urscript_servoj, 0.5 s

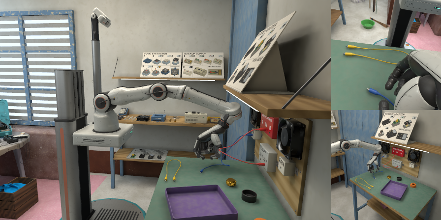R joints 7 71 37 -61 130 152, 680 -179 838, 3 -41 -91, -95 28 -16, 12, tips 24 43 155, 25 90 157, 9 62 105, -14 57 94, -31 55 85. Torso joints 517. Base. Camera 604 -1299 1297, -13 98 -18, 99 13 1
servoj([0.1243, 1.2440, 0.6492, -1.0560, 2.2723, 2.6561])
rq_move(233)
set_thumb([0.024, 0.043, 0.155])
set_index([0.025, 0.090, 0.157])
set_middle([0.009, 0.062, 0.105])
set_ring([-0.014, 0.057, 0.094])
set_little([-0.031, 0.055, 0.085])
set_torso([0.517])
set_base([0.000, 0.000, 0.0000])

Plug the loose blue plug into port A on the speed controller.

servoj([0.1468, 1.2596, 0.6353, -1.0264, 2.2616, 2.6769])
set_middle([0.008, 0.062, 0.105])
set_little([-0.030, 0.056, 0.084])
set_base([0.000, 0.000, -0.0001])
